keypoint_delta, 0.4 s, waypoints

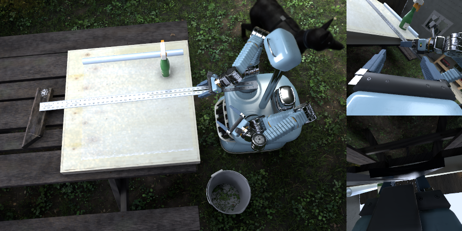R 72 1637 830, -76 65 -6, 8 0 -100, 55. L 196 1589 660, -67 15 73, 64 -38 66, 94. Camera 2429, -5 92 39, 100 5 0

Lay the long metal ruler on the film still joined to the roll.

R499474504501501490499500510 L500500500501500500501500500
